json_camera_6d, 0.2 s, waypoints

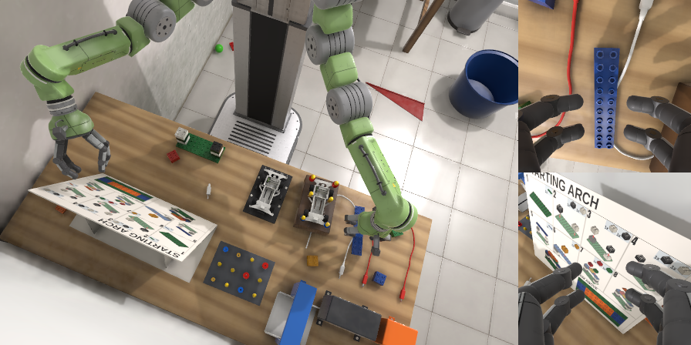R -435 -12 869, 15 88 46, -96 24 -14, 50, tips 18 -33 147, 18 33 147, -18 33 147, -18 -33 147. L 323 184 1069, -5 34 94, -98 -18 1, 44, tips 18 30 130, 18 -30 131, -18 -30 130, -18 30 131. Base. Camera 1088, 5 -34 -94
{"right": {"position": [-0.435, -0.012, 0.869], "rotation": [0.228, 0.421, -0.878, -0.962, 0.236, -0.136], "gripper": 0.050, "thumb": [0.018, -0.033, 0.147], "index": [0.018, 0.033, 0.147], "middle": [-0.018, 0.033, 0.147], "ring": [-0.018, -0.033, 0.147]}, "left": {"position": [0.323, 0.184, 1.069], "rotation": [-0.171, 0.924, -0.341, -0.984, -0.178, 0.010], "gripper": 0.044, "thumb": [0.018, 0.030, 0.130], "index": [0.018, -0.030, 0.131], "middle": [-0.018, -0.030, 0.130], "ring": [-0.018, 0.030, 0.131]}, "base": [0.000, 0.000, 0.000]}

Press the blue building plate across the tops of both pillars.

{"right": {"position": [-0.434, -0.012, 0.868], "rotation": [0.227, 0.421, -0.878, -0.962, 0.237, -0.135], "gripper": 0.050, "thumb": [0.018, -0.033, 0.147], "index": [0.018, 0.032, 0.147], "middle": [-0.018, 0.033, 0.147], "ring": [-0.018, -0.032, 0.146]}, "left": {"position": [0.322, 0.183, 1.073], "rotation": [-0.171, 0.925, -0.341, -0.984, -0.178, 0.009], "gripper": 0.044, "thumb": [0.018, 0.029, 0.131], "index": [0.018, -0.030, 0.130], "middle": [-0.018, -0.030, 0.130], "ring": [-0.018, 0.030, 0.130]}, "base": [0.000, 0.000, 0.000]}
